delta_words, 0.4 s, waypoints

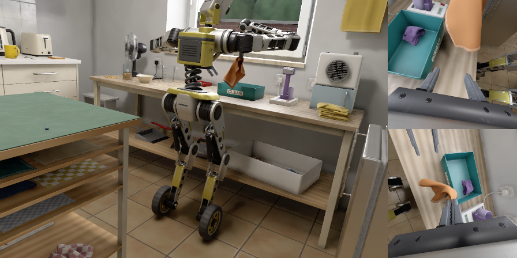R 310 47 1928, 8 86 50, 52 -46 72, 2. L 157 183 2042, 61 74 -29, -51 8 -86, 59. Base. Camera 1121, 2 28 96, 100 -8 0

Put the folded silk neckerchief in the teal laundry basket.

R left 6 up 2 near 1 tipnear 1 cw 6 tipleft 1 close 2 L right 6 down 2 near 8 ccw 3 tipright 1
